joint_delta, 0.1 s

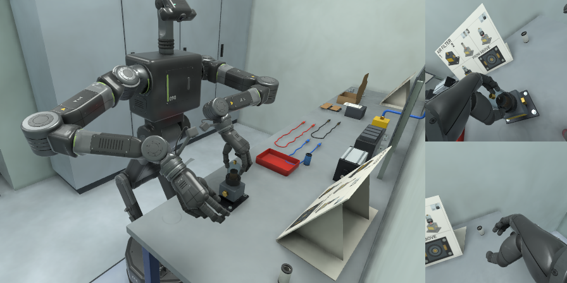R joints 50 72 -57 112 -139 42 -75, 536 -306 1050, 42 59 -69, 81 -59 -1, 48, tips 15 15 124, 24 78 125, 6 78 125, -10 40 66, -22 39 60. L joints 84 6 -94 105 48 -98 107, 416 -62 1002, 0 -1 -100, -99 -16 0, 41, tips 14 -19 124, 24 -76 126, 6 -74 125, -10 -43 56, -22 -42 51. Torso joints 373. Base. Camera 844 -752 1516, -55 70 -46, 77 64 6

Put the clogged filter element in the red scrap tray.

R497498499498495496502500t500500500i500499500m500500500r500500500l500500500 L515405487380598375741485t506467490i498520496m500514496r500500500l500500500 T503 B500500500
